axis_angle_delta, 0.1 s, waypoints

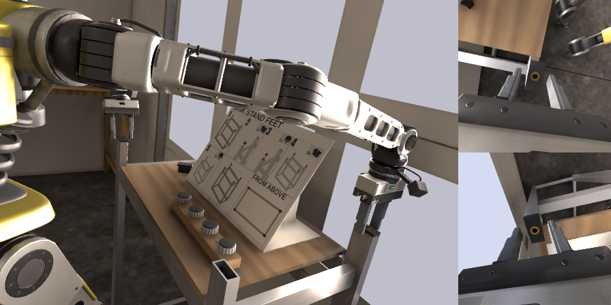R 376 -673 94, 0 0 -100, -83 55 0, 46. L 461 129 96, -20 -31 -93, -83 56 0, 46. Base. Camera -346 -613 421, 88 37 -30, 42 -89 14

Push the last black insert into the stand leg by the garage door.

right position: 0.0 0.0 2.9; rotation: 0.07 -0.12 -0.99 0.4; gripper: 4.6
left position: -0.2 0.5 1.5; rotation: -0.16 -0.13 0.98 0.2
base: 0.0 0.0 -0.1
